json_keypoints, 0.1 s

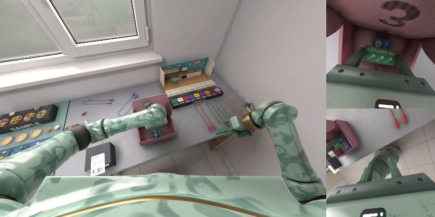R 316 -278 169, 7 38 -92, 2 -92 -38, 40. L 397 44 76, 24 6 -97, 29 -96 1, 84. Base. Head 0 54. Camera 112 0 653, 58 0 -81, 0 -100 0
{"right": {"points": [307.9, -323.7, 279.9, 315.6, -250.2, 180.7, 317.0, -305.6, 157.8]}, "left": {"points": [368.1, 36.1, 192.0, 411.9, -6.0, 76.2, 381.7, 93.6, 75.3]}, "base": [0.0, 0.0, 0.000], "head": [0.001, 0.950]}

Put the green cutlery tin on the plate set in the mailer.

{"right": {"points": [307.8, -323.9, 279.7, 315.5, -250.3, 180.6, 316.8, -305.7, 157.7]}, "left": {"points": [375.3, 40.7, 159.4, 419.4, 0.2, 44.1, 390.6, 95.3, 42.6]}, "base": [0.1, 0.0, 0.000], "head": [0.003, 0.949]}
